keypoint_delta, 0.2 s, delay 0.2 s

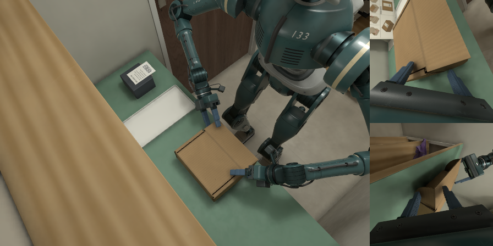R 12 999 472, 24 49 -84, 58 -76 -28, 55. L 110 1000 263, -70 69 21, 71 70 5, 85. Base. Camera 1060, -9 90 44, 99 10 0

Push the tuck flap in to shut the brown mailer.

R499508501506493495499498499 L500506499498495505504502502 B500500500
